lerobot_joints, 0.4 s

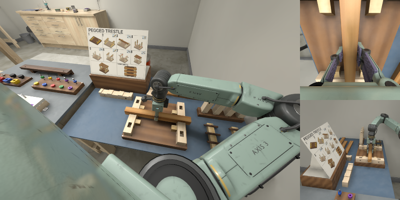R joints 39 104 -84 135 -76 83 -15, 515 172 82, 0 2 -100, 93 36 0, 33. Torso joints 608. Base. Head 31 49. Camera 223 41 575, 56 34 -75, 52 -85 0
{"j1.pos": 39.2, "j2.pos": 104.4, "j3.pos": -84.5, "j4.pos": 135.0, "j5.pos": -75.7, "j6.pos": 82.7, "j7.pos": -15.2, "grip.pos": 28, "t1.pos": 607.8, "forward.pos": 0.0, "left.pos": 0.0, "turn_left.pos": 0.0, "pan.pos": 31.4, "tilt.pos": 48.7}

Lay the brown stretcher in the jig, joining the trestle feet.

{"j1.pos": 38.7, "j2.pos": 104.8, "j3.pos": -84.9, "j4.pos": 135.1, "j5.pos": -76.1, "j6.pos": 82.9, "j7.pos": -14.6, "grip.pos": 18, "t1.pos": 607.9, "forward.pos": -0.1, "left.pos": 0.1, "turn_left.pos": 0.0, "pan.pos": 31.3, "tilt.pos": 48.7}
